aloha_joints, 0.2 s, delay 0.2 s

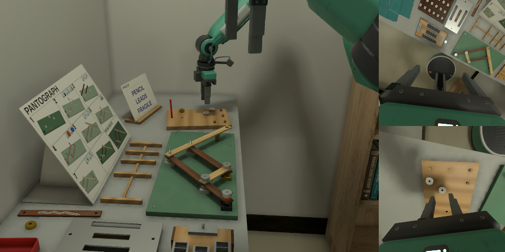R joints -1 99 -42 97 -86 46 0, 361 -664 864, 0 -2 -100, -5 100 -2, 35. L joints 91 26 -65 108 100 -114 85, 493 73 1237, 0 0 -100, 0 -100 0, 110. Torso joints 718. Base. Camera 723 698 1361, -20 -90 -40, -98 21 0
[1.593, 0.453, -1.134, 1.888, 1.738, -1.987, 1.475, 1.00, -0.022, 1.728, -0.724, 1.699, -1.503, 0.811, 0.001, 0.32, 0.718, 0.000, 0.000, 0.000]

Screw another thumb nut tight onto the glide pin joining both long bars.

[1.593, 0.453, -1.134, 1.888, 1.738, -1.987, 1.475, 1.00, -0.040, 1.650, -0.716, 1.657, -1.570, 0.808, 0.015, 0.32, 0.718, 0.000, 0.000, 0.000]
